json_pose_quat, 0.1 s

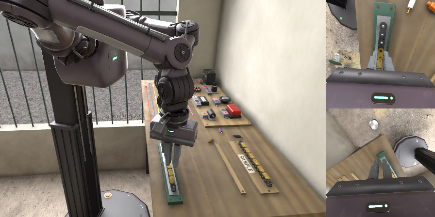R 424 -339 192, 0 0 -100, -100 9 0, 10. L 356 -95 51, 0 0 -100, 94 35 0, 15. Base. Camera 514 -845 596, -21 88 -44, 97 24 2
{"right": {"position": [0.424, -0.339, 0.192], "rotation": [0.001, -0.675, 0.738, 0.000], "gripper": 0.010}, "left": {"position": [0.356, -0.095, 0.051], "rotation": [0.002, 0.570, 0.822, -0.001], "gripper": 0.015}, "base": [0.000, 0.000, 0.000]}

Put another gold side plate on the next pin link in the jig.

{"left": {"position": [0.356, -0.094, 0.046], "gripper": 0.000}}
